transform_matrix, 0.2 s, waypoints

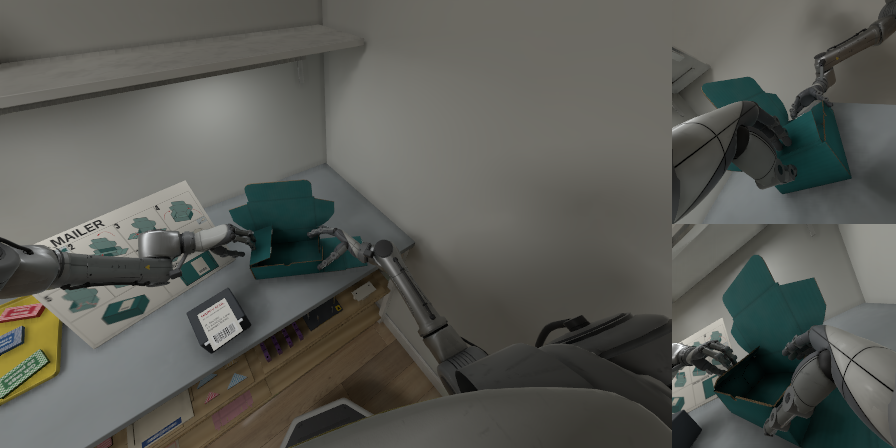R 601 -117 73, 12 93 -35, 98 -4 22, 99, tips 9 -9 133, 25 107 135, 9 107 136, -3 113 128. L 658 97 90, 7 -53 -84, -9 84 -54, 30, tips 15 -27 134, 25 -73 135, 7 -75 135, -11 -44 71. Base. Head -19 48. Camera 125 -24 722, 64 -22 -74, -32 -95 0
right matrix: -0.185 0.976 0.119 0.601 0.369 -0.043 0.929 -0.117 0.911 0.215 -0.352 0.073; gripper: 0.099; thumb: 0.009 -0.009 0.133; index: 0.025 0.107 0.135; middle: 0.009 0.107 0.136; ring: -0.003 0.113 0.128
left matrix: -0.994 -0.091 0.065 0.658 -0.112 0.838 -0.534 0.097 -0.006 -0.538 -0.843 0.090; gripper: 0.030; thumb: 0.015 -0.027 0.134; index: 0.025 -0.073 0.135; middle: 0.007 -0.075 0.135; ring: -0.011 -0.044 0.071
base: 0.000 0.000 0.000
head: -0.326 0.831

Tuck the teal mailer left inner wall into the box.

right matrix: -0.130 0.987 0.096 0.601 0.351 -0.045 0.935 -0.116 0.927 0.156 -0.340 0.062; gripper: 0.096; thumb: 0.009 -0.005 0.134; middle: 0.007 0.108 0.135; ring: -0.011 0.102 0.132
left matrix: -0.998 -0.049 0.035 0.657 -0.060 0.852 -0.521 0.077 -0.004 -0.522 -0.853 0.085; gripper: 0.032; thumb: 0.014 -0.027 0.134; index: 0.026 -0.075 0.136
base: 0.000 0.000 -0.001
